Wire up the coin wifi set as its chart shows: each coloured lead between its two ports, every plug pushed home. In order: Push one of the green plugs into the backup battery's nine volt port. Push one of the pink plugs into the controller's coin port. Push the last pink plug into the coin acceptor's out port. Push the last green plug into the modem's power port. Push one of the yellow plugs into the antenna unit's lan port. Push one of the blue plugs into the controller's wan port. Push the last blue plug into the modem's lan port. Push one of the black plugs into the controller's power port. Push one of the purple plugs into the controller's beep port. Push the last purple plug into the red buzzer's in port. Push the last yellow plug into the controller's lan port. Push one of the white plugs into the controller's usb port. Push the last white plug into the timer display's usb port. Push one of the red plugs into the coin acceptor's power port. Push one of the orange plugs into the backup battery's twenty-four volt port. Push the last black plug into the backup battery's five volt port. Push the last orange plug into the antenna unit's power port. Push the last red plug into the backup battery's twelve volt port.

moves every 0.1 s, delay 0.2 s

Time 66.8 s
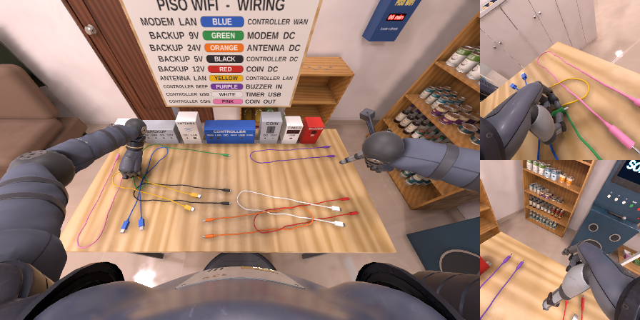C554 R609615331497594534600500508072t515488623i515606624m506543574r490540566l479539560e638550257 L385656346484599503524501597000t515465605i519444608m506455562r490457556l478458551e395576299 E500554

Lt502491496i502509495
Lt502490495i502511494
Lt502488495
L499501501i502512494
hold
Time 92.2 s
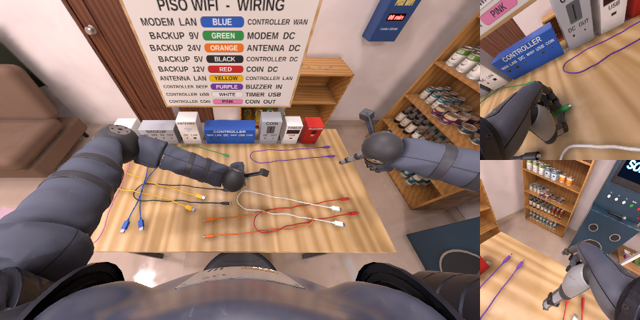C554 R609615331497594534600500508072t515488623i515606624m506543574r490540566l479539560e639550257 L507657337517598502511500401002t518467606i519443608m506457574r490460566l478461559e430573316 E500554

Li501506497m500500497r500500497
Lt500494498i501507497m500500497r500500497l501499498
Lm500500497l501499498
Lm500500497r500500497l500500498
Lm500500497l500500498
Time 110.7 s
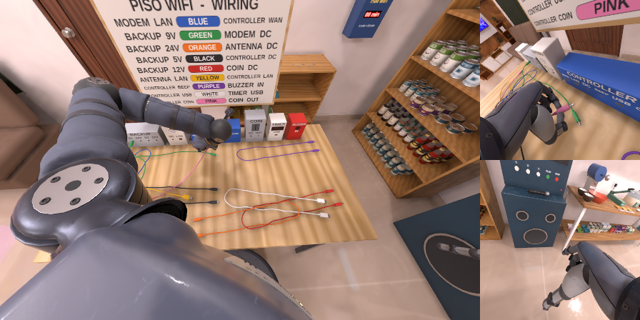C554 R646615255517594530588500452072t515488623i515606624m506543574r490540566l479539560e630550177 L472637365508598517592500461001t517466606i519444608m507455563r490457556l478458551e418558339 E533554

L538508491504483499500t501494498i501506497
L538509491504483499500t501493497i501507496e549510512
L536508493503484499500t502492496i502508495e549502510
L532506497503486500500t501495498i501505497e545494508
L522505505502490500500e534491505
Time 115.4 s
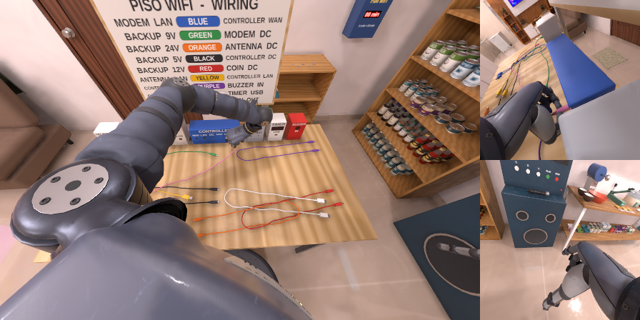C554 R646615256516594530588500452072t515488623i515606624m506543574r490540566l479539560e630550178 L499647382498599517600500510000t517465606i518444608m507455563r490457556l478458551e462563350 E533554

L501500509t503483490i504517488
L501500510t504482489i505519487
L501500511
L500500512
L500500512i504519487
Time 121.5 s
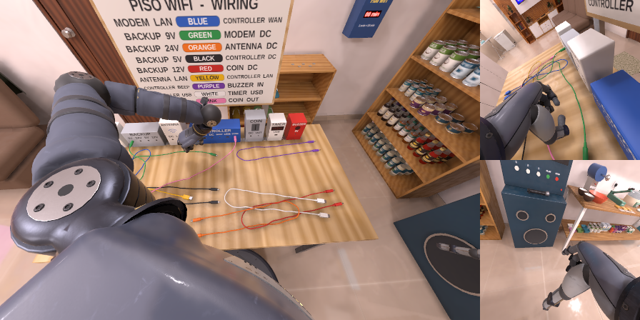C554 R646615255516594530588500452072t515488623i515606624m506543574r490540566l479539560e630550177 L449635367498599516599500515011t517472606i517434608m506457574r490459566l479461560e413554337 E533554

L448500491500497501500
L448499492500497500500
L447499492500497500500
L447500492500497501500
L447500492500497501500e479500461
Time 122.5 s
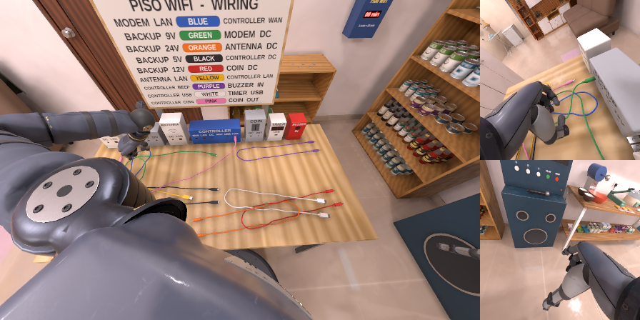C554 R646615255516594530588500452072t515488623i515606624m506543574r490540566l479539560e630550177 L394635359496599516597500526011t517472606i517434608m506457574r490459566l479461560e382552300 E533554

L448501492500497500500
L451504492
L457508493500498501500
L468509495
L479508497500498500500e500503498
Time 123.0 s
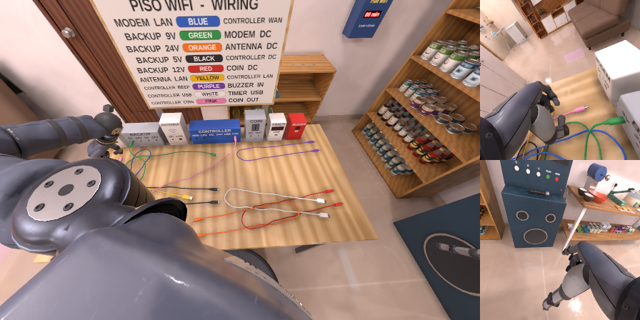C554 R646615255516594530588500452072t515488623i515606624m506543574r490540566l479539560e630550177 L366636355495599516595500530011t517472606i517434608m506457574r490459566l479461560e378551287 E533554

L490505498
hold
hold
hold
hold
hold
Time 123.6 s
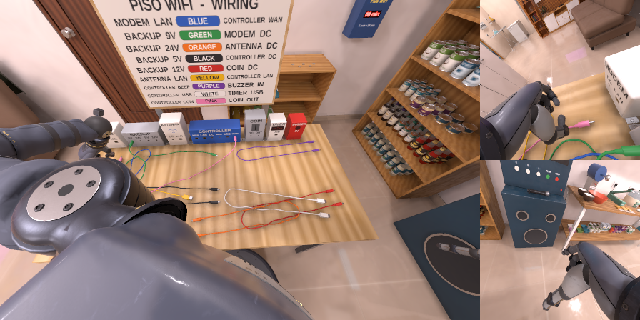C554 R646615255516594530588500452072t515488623i515606624m506543574r490540566l479539560e630550177 L359639354495599515595500532011t517472606i517434608m506457574r490459566l479461560e378551285 E533554

L501500501
hold
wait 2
L502506503500503500500
L504514507500506500500
L507521510501509500500
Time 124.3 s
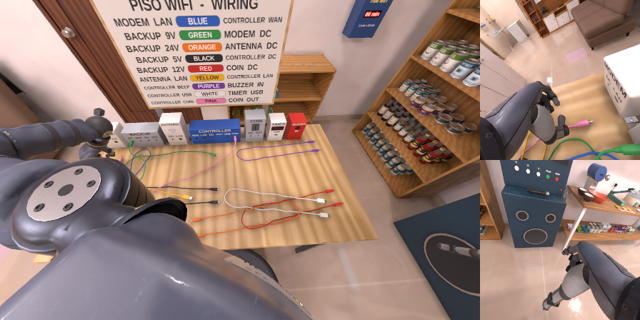C554 R646615255516594530588500452072t515488623i515606624m506543574r490540566l479539560e630550177 L359639354495599515595500532011t517472606i517434608m506457574r490459566l479461560e378551286 E533554

L508524512501510501500
L507523511500509501500
L506521509500508500500e507498522
L504518504e506497519
L501514501e506498515
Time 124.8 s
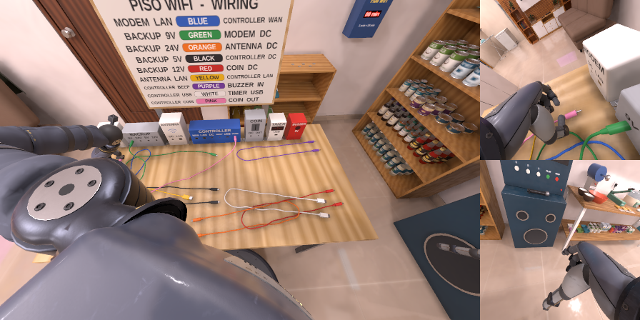C554 R646615255516594530588500452072t515488623i515606624m506543574r490540566l479539560e630550177 L362649359496599517598501518011t517472606i517434608m506457574r490459566l479461560e380552294 E533554

L500511500e504498512
L500508500e504498510
hold
hold
hold
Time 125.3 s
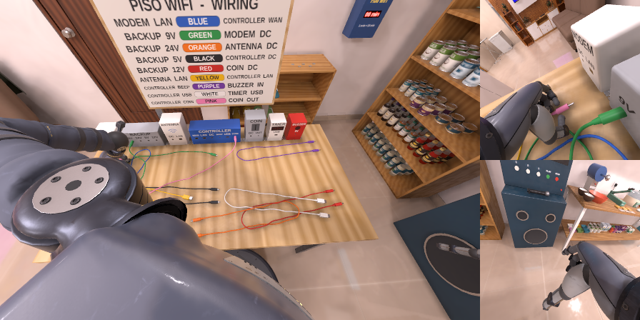C554 R646615255516594530588500452072t515488623i515606624m506543574r490540566l479539560e630550177 L363657360497598517599500514011t517471606i517434608m506457574r490459566l479461560e383551302 E533554

L500502500t500496501i500504501
hold
Li501505500
Lt500497500i501505500
Li501505500
Lt500498500i500505500
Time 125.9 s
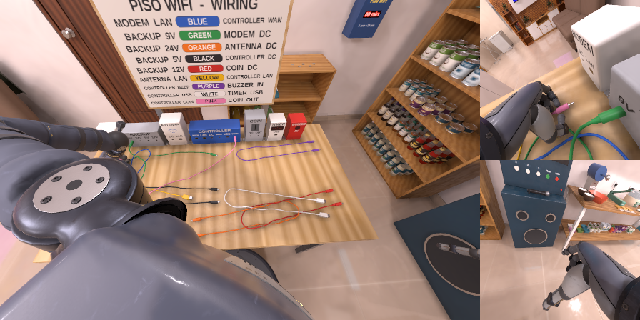C554 R646615256516594530588500452072t515488623i515606624m506543574r490540566l479539560e629550178 L363657361497598517599500514007t518469606i518438608m506457574r490459566l479461560e383551302 E533554

Lt500497500i500505500
Lt500501500i500501500
Lt500497499i501503499m500500499r500500499l500500499
Lt500494498i501506497m500500497r500500497l500500497
Lt500492497i501508496l501500497
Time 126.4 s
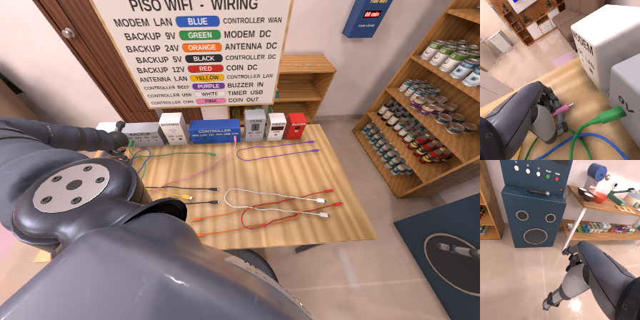C554 R646615256516594530588500452072t515488623i515606624m506543574r490540566l479539560e629550178 L363657361497598517599500514002t518467606i518443608m506457574r490459566l479461560e383551302 E533554

Lm500500497r500500497
Lt501492497m500500497r500500497l501499497
Lm500500497
Lm500500497r500500497l500500498
Lt501491496i502509496m500500497r500499497l500500498
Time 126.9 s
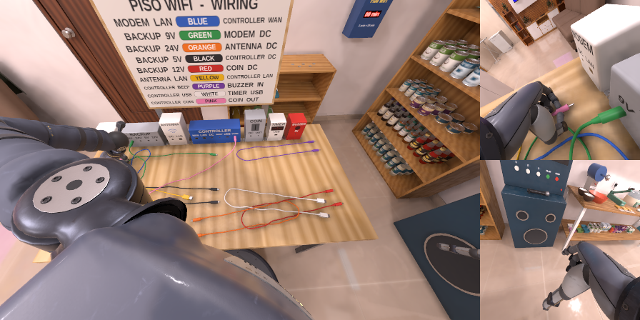C554 R646615255516594530588500452072t515488623i515606624m506543574r490540566l479539560e629550177 L363657361497598517599500514000t518466606i519444607m506456570r490460562l479461556e383551302 E533554

L499498500t501489495i502511494m500500497l500500498
L500493500m500500497r500499497l500499498
Re500501500 L502483500t501490496i500510495m500500497e496491490
L505473500500501500500t502494497i498506497m500499498r500499498l500499499
L511464499t502495498i498505498l500499499
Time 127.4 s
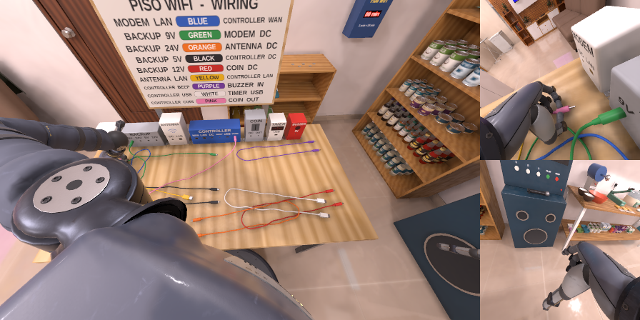C554 R646615255516594530588500452072t515488623i515606624m506543574r490540566l479539560e630550177 L363656360497599517599500514000t517465606i522445607m506456565r490459558l479460552e383550301 E533554

L519461500i501506497m500499499r500499499
L529467500501500500500t501493497i501507496
L539477501t501492496i502508495l500499500
L549488501501501500500t501490495i502509494e502504507
L554496501t501489494i502510493e504507514
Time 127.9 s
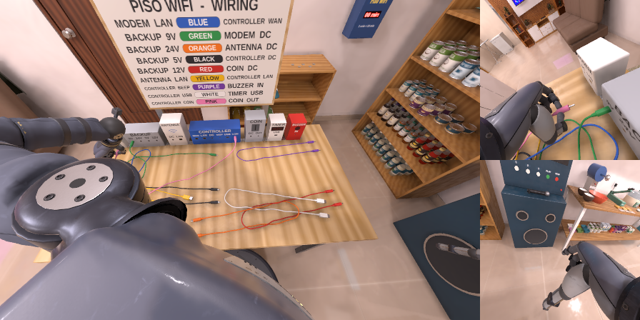C554 R646615256517594530588500452072t515488623i515606624m506543574r490540566l479539560e630551177 L371639360497598518599500513001t517466606i519445608m506455563r490458556l478459551e380546292 E533554

L556500501501501500500t502488494i501511493
L557501501501501500500
L557501501501501500500
L556500500501501500500t502491495i502510494r499499500
L556500500t502492496i502509495
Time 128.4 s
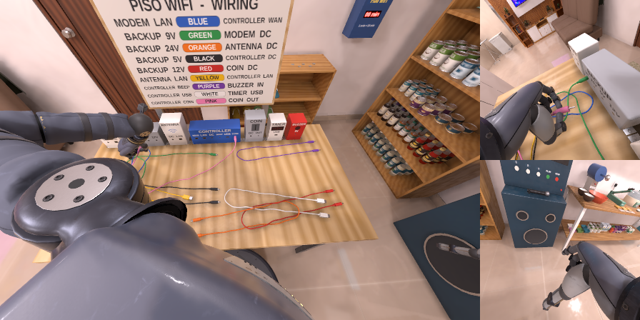C554 R646615255516594530588500452072t515488623i515606624m506543574r490540566l479539560e630551177 L399636360497598520599500512000t516465606i519445608m506455563r490457556l478458551e383548301 E533554

L556500501501501500500t501495498i501505497r500499499
L556500501
L556501500501501499500
L557501500i501506497e536508539
L556500500501501500500e540506538
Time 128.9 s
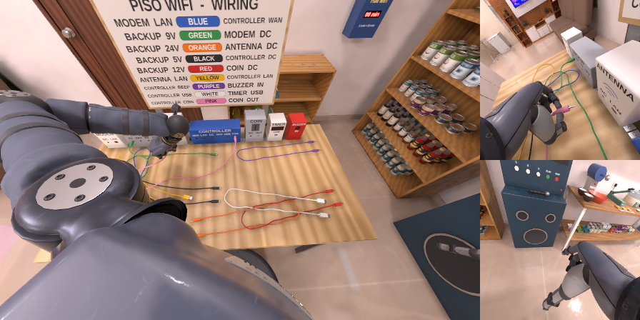C554 R646615255517594530588500452072t515488623i515606624m506543574r490540566l479539560e630551177 L429636360497598522599501510001t516465606i519444608m506455563r490456556l478458551e394553320 E533554

L556499502e544506536
L556500501501501500500
L556500501
L555500500501501500500
L556500500e553503522
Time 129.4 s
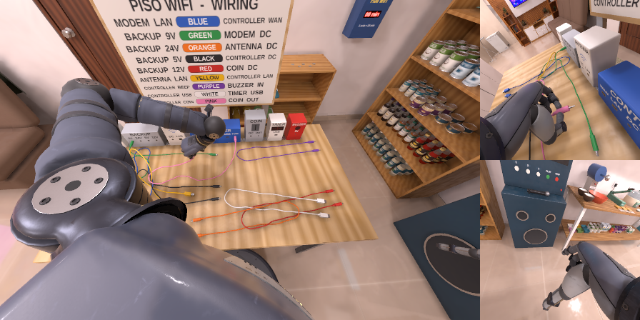C554 R646615255517594530588500452072t515488623i515606624m506543574r490540566l479539560e629551177 L462636360497597524600501508001t516466606i519444608m506455563r490456555l478458551e421559341 E533554

L557500499500502499500e559493520
L557500500501502499500e560487516
L556500501e560489511
Re499497501 L555500501501501500500e560490506
L555499500501501500500e558497500
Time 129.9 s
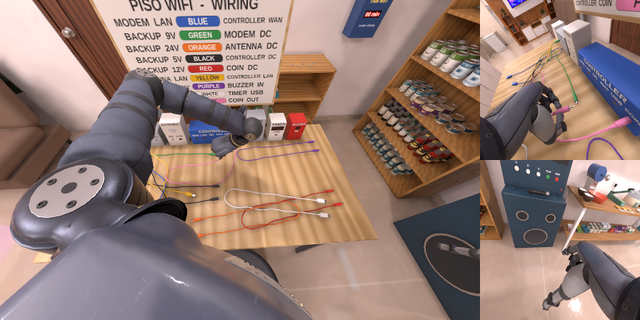C554 R646615255517594530588500452072t515488623i515606624m506543574r490540566l479539560e629551177 L489636359498597525600500506001t516466606i519444608m506455563r490456555l478458551e446557349 E533554

Re500497501 L556499500e554501496
L553502500501501499500i501507496
L546504504i501506497
L536507508501501500500
L520514513
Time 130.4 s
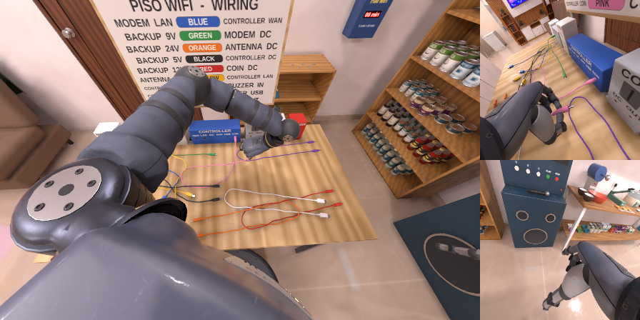C554 R646615255516594530588500452072t515488623i515606624m506543574r490540566l479539560e630550177 L518636359498596527600500505001t516466606i519444608m506455563r490456555l478458551e476556348 E533554

L507517516t501493497i502508496
L501515514t501492496i502509495
L500510510t501493497i501508496
L499505505t501495498i500506497
hold
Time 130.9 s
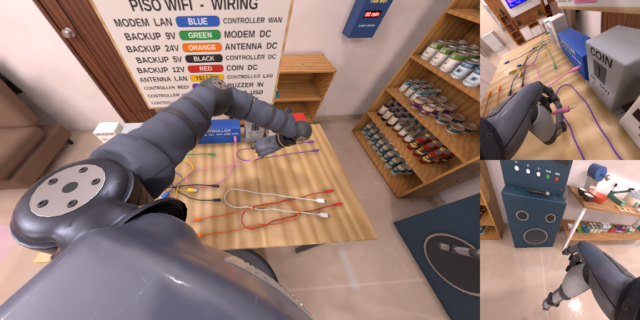C554 R646615255516594530588500452072t515488623i515606624m506543574r490540566l479539560e630550177 L529643366498596528600501505001t516465606i520445608m506455563r490456555l478458551e487562345 E533554

hold
Li501506496
hold
hold
hold
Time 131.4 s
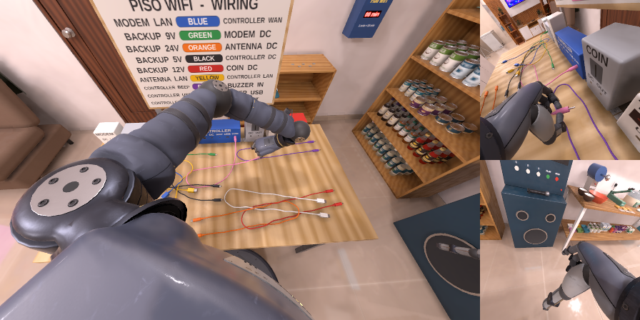C554 R646615255516594530588500452072t515488623i515606624m506543574r490540566l479539560e630550177 L529644367499596528600500504001t515466606i519445608m506455562r490456555l478458551e487562345 E533554

hold
L500500499
hold
L500500499
hold
hold
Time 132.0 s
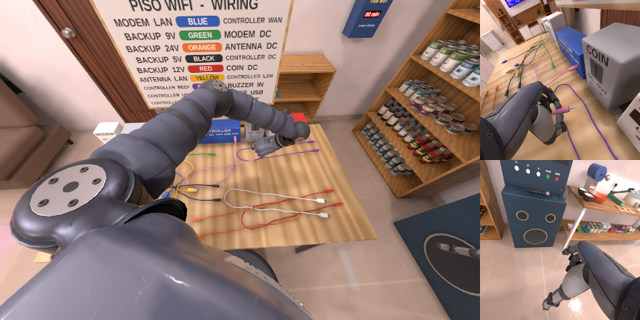C554 R646615255516594530588500452072t515488623i515606624m506543574r490540566l479539560e630550177 L529644367499596528600500504001t515466606i519444608m506455563r490456555l478458551e487562345 E533554

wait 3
L500501506499496500500
L499502513497492499500
L499504520495489499500
L500505524494487499500
L500505523494487499500
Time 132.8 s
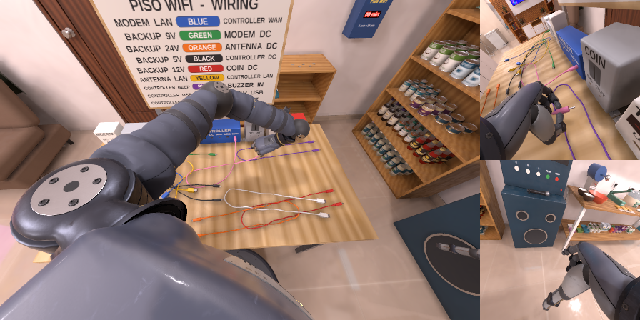C554 R646615255516594530588500452072t515488623i515606624m506543574r490540566l479539560e630550177 L528644369497596526600500510001t515466606i519444608m506455563r490456555l478458551e488563344 E533554

L499503520496490498500t501494497i501507496
L499502516498494499500t502493496i502508495
L499500512t501494497
L500500507t501495498i501506497
L499500506
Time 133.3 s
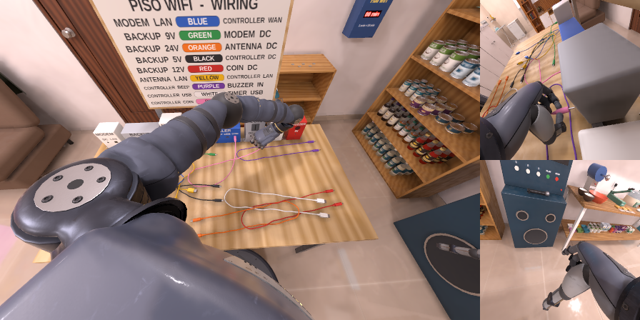C554 R646615255516594530588500452072t515488623i515606624m506543574r490540566l479539560e630550177 L528647380495599516596500529001t515465606i519445608m506455563r490456555l478458551e496569339 E533554

L500500504
L500499504i501506496
L500500502
hold
hold
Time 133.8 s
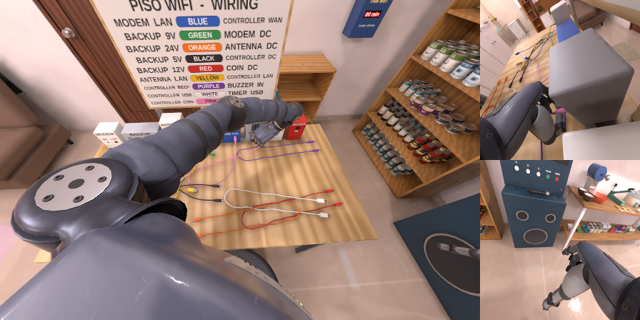C554 R646615255516594530588500452072t515488623i515606624m506543574r490540566l479539560e630550177 L528647383495598517596500529001t515465606i519444608m506455562r490456555l478458551e497570338 E533554

hold
hold
Lt502493496i502509495r500501501
Lt502491495i502510494
L500499502
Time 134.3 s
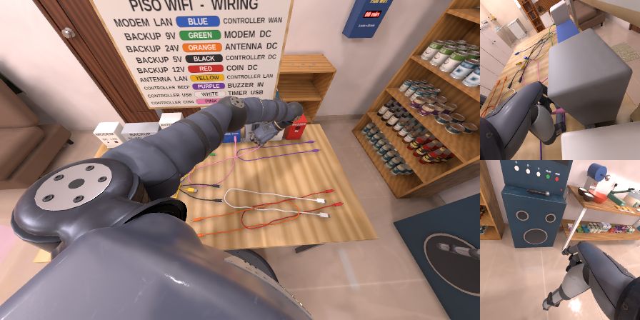C554 R646615255516594530588500452072t515488623i515606624m506543574r490540566l479539560e630550177 L528647383495598517596500529001t515465606i519444608m506455563r490456555l478458551e497570338 E533554

L500499504r499500500
L501499505t502490495i502511493
L501500507t503488494i503513492
L500500508t504486493i502515491
L500499509t504485492i500516490
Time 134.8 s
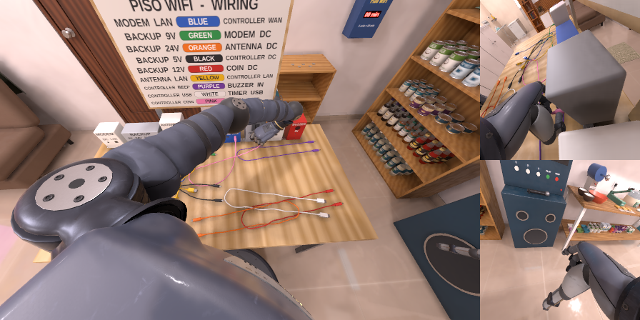C554 R646615256516594530588500452072t515488623i515606624m506543574r490540566l479539560e630550178 L528646384495599516596500529000t514464605i522445608m506455562r490457556l478458551e499570338 E533554

L500500508t506483490i504518487
L499500509t506483490i504520485
L499500511i505520485
Lt507483489i504519486
hold
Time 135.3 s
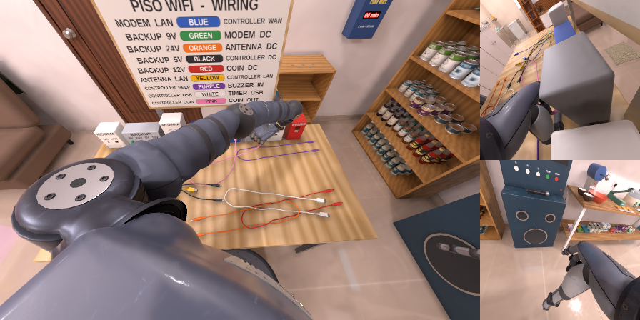C554 R646615256517594530588500452072t515488623i515606624m506543574r490540566l479539560e630550178 L529647387495599516596500529000t511463605i519444609m506455563r489457556l478458551e504573334 E533554

hold
L499499508
L501498508
hold
L502498506
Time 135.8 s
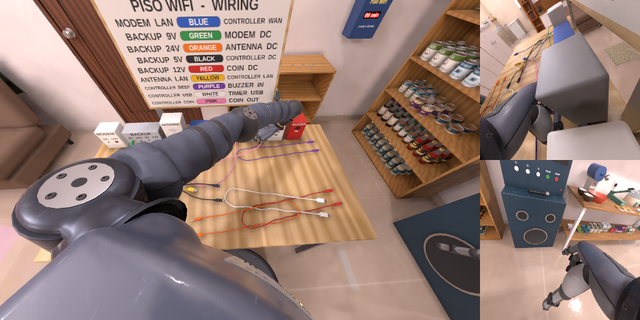C554 R646615256517594530588500452072t515488623i515606624m506543574r490540566l479539560e630550178 L529647387495599516596500529000t512462604i519443609m506455563r489457556l478458551e506574333 E533554

R501501502 Le508502492
hold
L501499506
L500499506
hold
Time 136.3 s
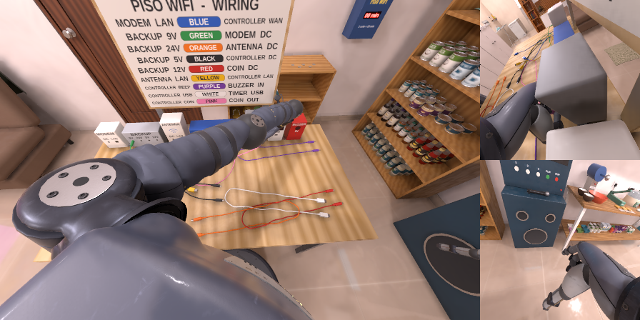C554 R646615256517594530588500452072t515488623i515606624m506543574r490540566l479539560e630550178 L529647388495599516596500530000t512461604i519442609m506455563r489457556l478458551e510576329 E533554

hold
L500498507
L499497507e491492511
R501501503 L497498507e484489517
L496499507e487492512
L498500507e501502498
L500501507e513507486
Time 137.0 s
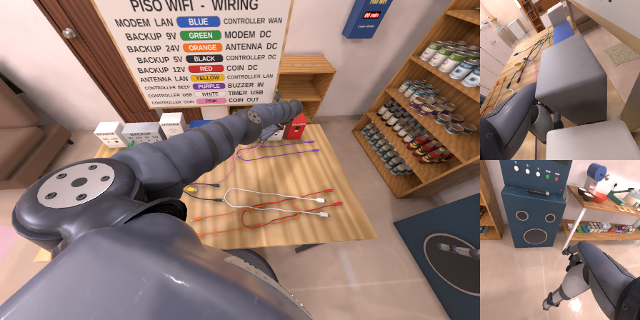C554 R646615256516594530588500452072t515488623i515606624m506543574r490540566l479539560e630550178 L529646388495598517596500529000t512461605i519442609m506455563r489457556l478458551e506573332 E533554

L500500506e512506488
L501498506
hold
L499498506e495496505
hold
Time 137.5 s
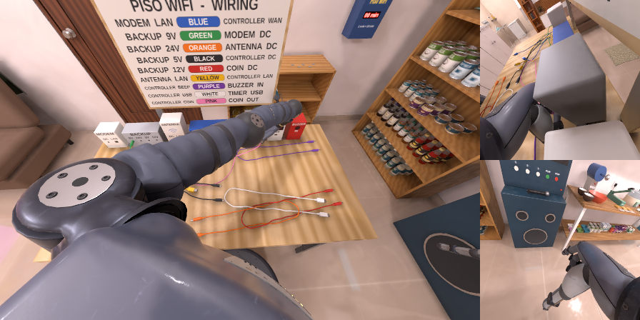C554 R646615256516594530588500452072t515488623i515606624m506543574r490540566l479539560e630550178 L529647388495599516596500529000t512461604i519442609m506455563r489457556l478458551e509575330 E533554

hold
hold
L500499502t508487492i504519488
L500499498t507488493i503518489
L500499495t506489494i503516490
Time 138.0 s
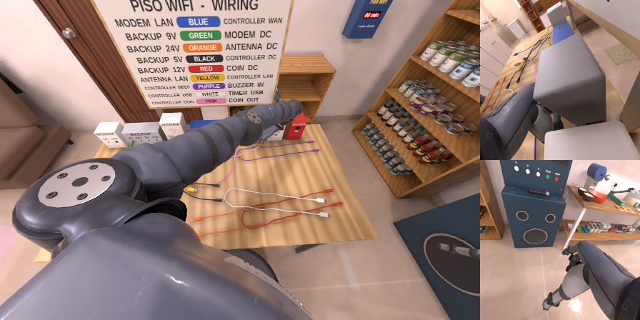C554 R646615256517594530588500452072t515488623i515606624m506543574r490540566l479539560e630550178 L529647388495598517596500529000t512461604i519442609m506455563r489457556l478458551e506574332 E533554

L501499493t506489494i503515491
L502499489t505489494i502514492
L503499485t504489493i502513492
L502499484
L500499486t503489494i501512493
